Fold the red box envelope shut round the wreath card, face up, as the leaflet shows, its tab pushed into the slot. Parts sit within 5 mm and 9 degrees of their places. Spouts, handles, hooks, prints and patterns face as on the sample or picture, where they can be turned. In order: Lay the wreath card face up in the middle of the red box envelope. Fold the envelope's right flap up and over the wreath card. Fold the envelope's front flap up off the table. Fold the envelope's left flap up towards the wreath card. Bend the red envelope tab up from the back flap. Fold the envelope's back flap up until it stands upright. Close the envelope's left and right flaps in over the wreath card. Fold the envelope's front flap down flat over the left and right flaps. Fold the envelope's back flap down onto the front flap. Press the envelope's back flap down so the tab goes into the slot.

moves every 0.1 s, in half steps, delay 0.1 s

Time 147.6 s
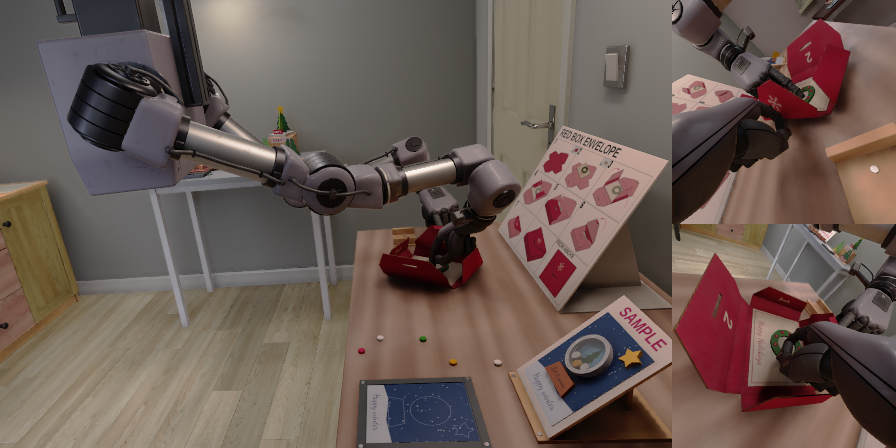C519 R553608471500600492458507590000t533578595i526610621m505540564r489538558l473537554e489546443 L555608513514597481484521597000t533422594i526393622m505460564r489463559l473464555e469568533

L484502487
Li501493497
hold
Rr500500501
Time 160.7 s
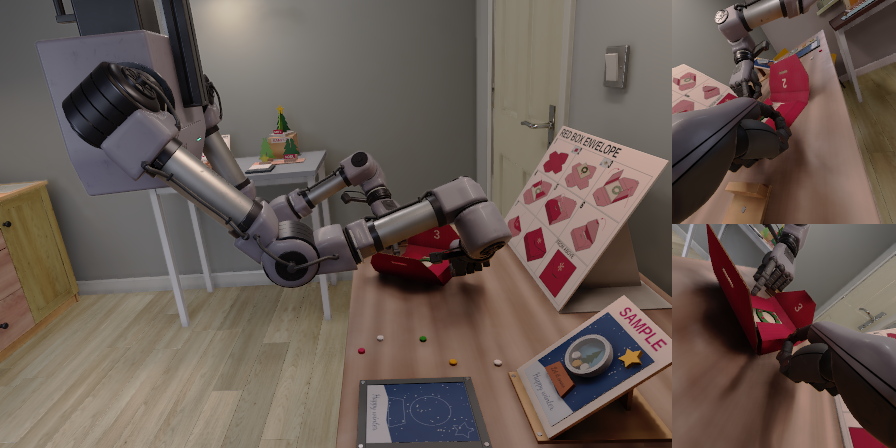C519 R555610459511597520503479598000t533578595i527611621m505540564r489538559l473537554e473570426 L523611510502597477464522591000t533422594i526392622m505460564r489463559l473464555e439586531

Ri500500499
R502500499i500499500 L502504496
R503500495 L505504493i500500501
R508500491 L508504491i500501500
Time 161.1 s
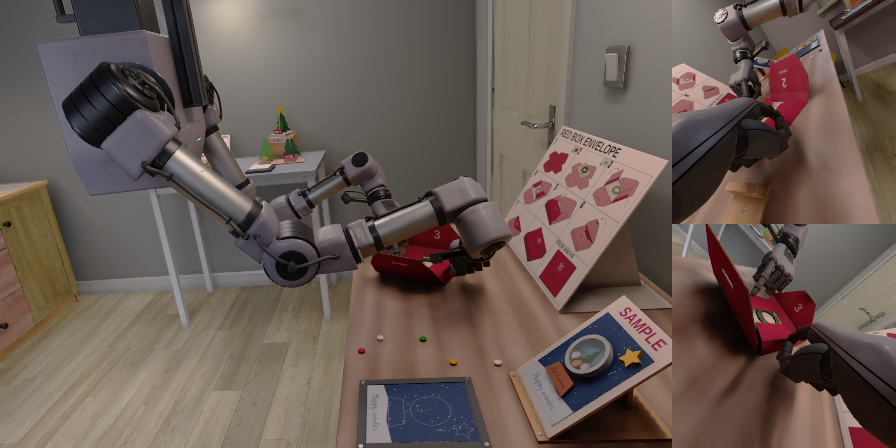C519 R555610459511597520503479598000t533578595i526610621m505540564r489538559l473537554e473570426 L523612510502597477464522591000t533422594i526390622m505460564r489463559l473464555e439586531

R510500490 L510504487i500501500
R511500488i500501500 L511502486i500502500
R511500486 L511502486
R510500487 L513504487
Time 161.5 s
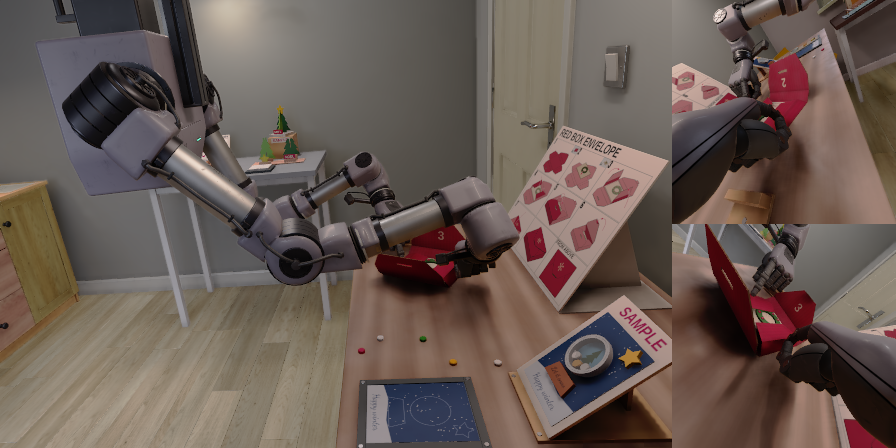C519 R558610456510597520503479598000t533578595i526610621m505540564r489538559l473537554e475569424 L525612507502597477464522591000t533422594i526390621m505460564r489463559l473464555e441585529

R510500490 L510502490
R506502495 L505500496
R506502498 L501498502
R504502499 L498498504
